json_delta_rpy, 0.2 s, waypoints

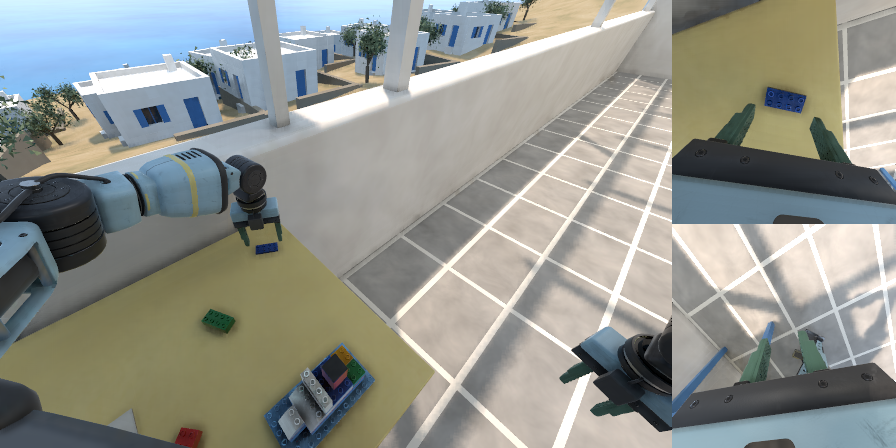R 388 -372 75, 1 0 -100, -81 -58 -1, 39. L 640 298 55, 1 0 -100, 39 -92 0, 78. Base. Head 10 44. Camera 206 15 565, 71 13 -69, 18 -98 0

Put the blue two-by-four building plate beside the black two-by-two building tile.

{"left": {"position": {"x": 0.0, "y": 0.0, "z": -13.0}}}
